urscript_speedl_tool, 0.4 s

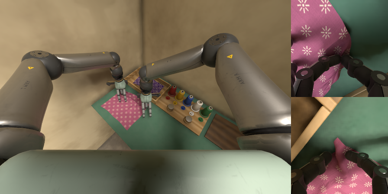R 2 640 365, -1 100 -1, 9 -1 -100, 20, tips 0 -21 145, 23 102 129, 0 16 146, -23 103 129. L -182 639 476, 0 100 0, -6 0 100, 0, tips 0 11 143, 23 -78 145, 0 -4 145, -23 -78 145. Base. Head 0 56. Camera 1458, 0 83 56, 100 0 0

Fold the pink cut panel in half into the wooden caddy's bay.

speedl(in_tool([0.000, 0.000, 0.000, 0.00, 0.00, 0.00]), a=5) # right
rq_move(246) # right
set_thumb([0.000, -0.004, 0.003]) # right
set_index([0.000, 0.004, -0.006]) # right
set_middle([0.000, 0.015, 0.009]) # right
set_ring([0.000, 0.003, -0.005]) # right
speedl(in_tool([0.000, 0.000, 0.000, 0.00, 0.00, 0.00]), a=5) # left
rq_move(255) # left
set_thumb([0.000, 0.000, 0.000]) # left
set_index([0.000, 0.000, 0.000]) # left
set_middle([0.000, 0.000, 0.000]) # left
set_ring([0.000, 0.000, 0.000]) # left
set_base([0.000, 0.000, 0.000])
set_head([0.00, 0.00])
